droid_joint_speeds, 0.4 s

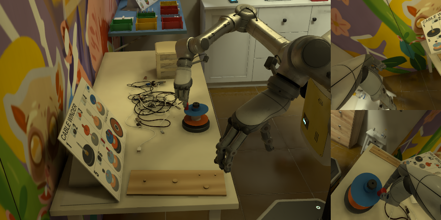R joints 96 83 -88 117 127 -49 -34, 566 -238 109, 0 2 -100, 24 97 2, 4, tips 16 36 134, 17 65 135, 7 49 68, -11 47 60. L joints 110 103 -67 99 -90 100 -137, 476 452 368, 1 0 -100, -91 -42 0, 104, tips 9 10 133, 25 -112 135, 6 -113 135, -11 -113 131. Torso joints 479. Base. Camera 636 1067 838, 1 -86 -50, -100 1 -3

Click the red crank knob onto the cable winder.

[0.01, 0.00, 0.01, -0.02, 0.01, -0.02, 0.00, 1.00, 0.000, 0.000, 0.000, 0.000, 0.000, 0.000, 0.000, 0.000, 0.000, 0.000, 0.000, 0.000, 0.00, 0.00, 0.00, 0.00, 0.00, 0.00, 0.00, 0.00, 0.000, 0.000, 0.000, 0.000, 0.000, 0.000, 0.000, 0.000, 0.000, 0.000, 0.000, 0.000, 0.000, 0.000, 0.000, 0.000]
